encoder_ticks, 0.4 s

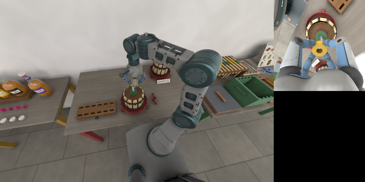R joints 62 -100 9 91 0 81 48, 422 77 288, 0 0 -100, 99 -17 0, 40, tips 0 -29 156, 30 0 157, 0 30 157, -30 0 157. Torso joints 576. Base. Head -12 54. Camera 12 148 758, 58 -12 -81, -21 -98 0
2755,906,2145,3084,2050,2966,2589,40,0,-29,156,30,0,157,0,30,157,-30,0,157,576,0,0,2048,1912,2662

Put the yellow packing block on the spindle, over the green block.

2738,906,2156,3080,2050,2957,2606,25,0,-11,148,0,0,143,0,1,142,-2,0,142,576,0,0,2048,1912,2662
